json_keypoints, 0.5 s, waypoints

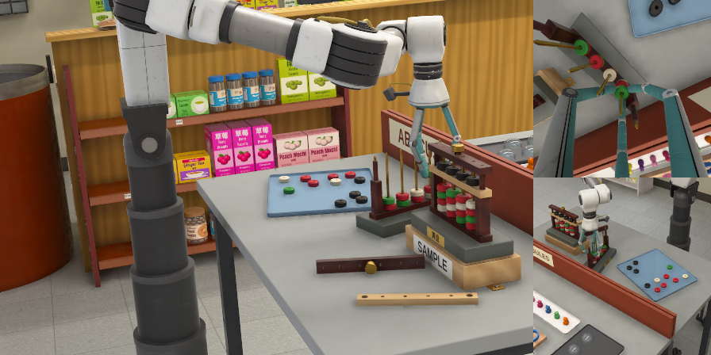R 590 -110 950, -1 0 -100, 83 56 -1, 22, tips 0 -19 199, 15 9 199, -14 8 199. Base. Camera -75 -1769 1468, 18 95 -28, 98 -20 -8
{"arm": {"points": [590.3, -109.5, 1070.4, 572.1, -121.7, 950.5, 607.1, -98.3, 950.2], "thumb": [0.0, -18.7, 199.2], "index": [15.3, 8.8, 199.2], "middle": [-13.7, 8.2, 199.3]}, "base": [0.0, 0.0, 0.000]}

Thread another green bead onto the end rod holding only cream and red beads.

{"arm": {"points": [589.5, -109.0, 1050.7, 578.1, -116.8, 930.7, 600.2, -102.0, 930.6], "thumb": [0.0, -9.4, 196.8], "index": [3.2, 1.0, 194.7], "middle": [-2.2, 0.7, 194.3]}, "base": [0.0, 0.2, 0.000]}
